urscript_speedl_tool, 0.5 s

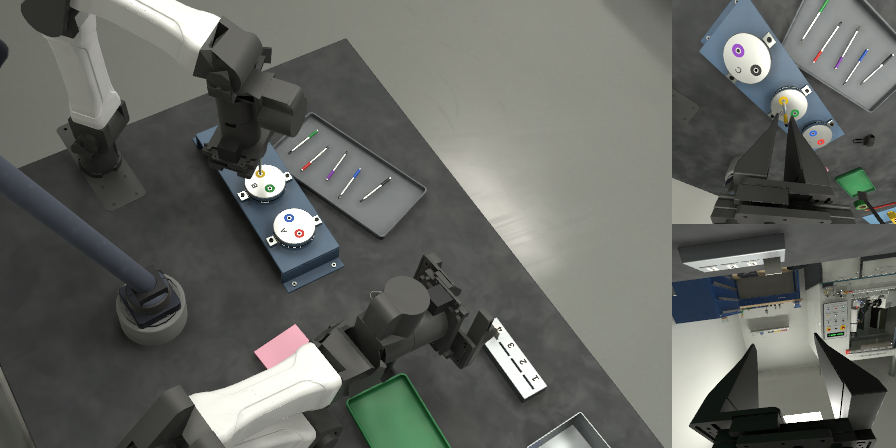R 245 1177 619, 81 25 54, -57 7 82, 75. L -61 1184 899, 5 100 1, 94 -5 -35, 15. Camera 1306, 4 84 54, 100 -5 0

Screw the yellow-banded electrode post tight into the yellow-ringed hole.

speedl(in_tool([0.000, 0.000, 0.000, 0.00, 0.00, 0.00]), a=5) # right
rq_move(0) # right
speedl(in_tool([-0.009, -0.008, 0.005, 0.07, 0.01, -0.71]), a=5) # left
rq_move(188) # left
